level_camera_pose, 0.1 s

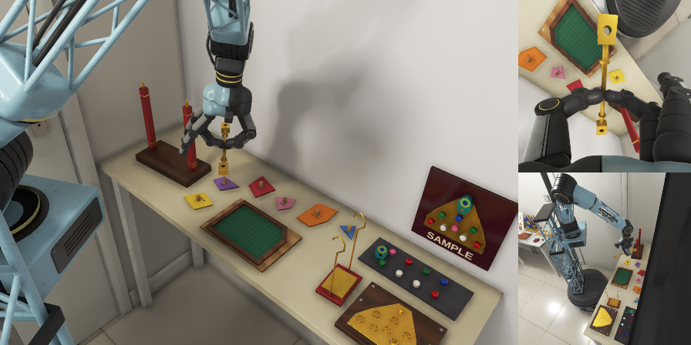R -79 636 925, -10 100 0, -99 -10 -3, 0, tips 0 -14 159, 30 98 175, 0 8 161, -30 97 175. Camera 1635, 1 61 79, 100 -1 0
R480659481490600500401490497000t500500500i500500500m500500500r500500500

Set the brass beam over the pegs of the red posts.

R472651489490600498402490483000t500518487i500497501m500474481r500498501
